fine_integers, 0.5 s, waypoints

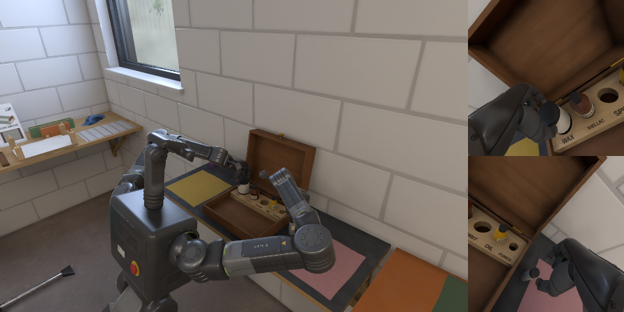R 542 -214 122, 1 0 -100, 100 1 1, 24, tips 15 20 124, 15 74 126, 6 43 74, -10 40 66, -22 40 59. L 583 108 109, 17 1 -98, -98 -2 -17, 33, tips 15 -14 124, 15 -79 126, 7 -45 63, -10 -42 56, -22 -42 51. Base. Camera -272 -759 861, 60 65 -46, 72 -69 -3
54178,-21383,12197,22088,22291,81,2380,1467,1970,12436,1511,7361,12574,645,4338,7439,-973,4045,6570,-2158,3952,5926,58268,10770,10923,-21455,21087,-1785,3277,1492,-1442,12418,1530,-7923,12554,664,-4514,6265,-965,-4204,5604,-2183,-4173,5053,0,0,0

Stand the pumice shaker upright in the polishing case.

54144,-21306,8475,22089,22286,75,1852,1467,2370,12436,1511,6861,12574,640,4326,7372,-974,4046,6584,-2134,3948,5899,58283,10754,8479,-21457,21079,-1777,1724,1602,-3219,12126,1725,-6104,12260,666,-4518,6260,-985,-4179,5629,-2150,-4176,5041,0,1,0
